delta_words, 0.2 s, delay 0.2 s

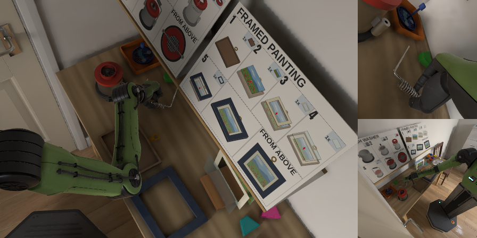R -14 1220 705, 36 93 -12, 31 0 95, 5, tips 15 31 124, 16 59 125, 7 44 65, -10 42 57. Base. Camera 1257, 5 88 46, 100 -6 0

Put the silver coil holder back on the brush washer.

R left 2 up 25 away 1 tipnear 4 ccw 14 tipright 9 close 5t502512497i502489496m500501498r500500499 B500500500
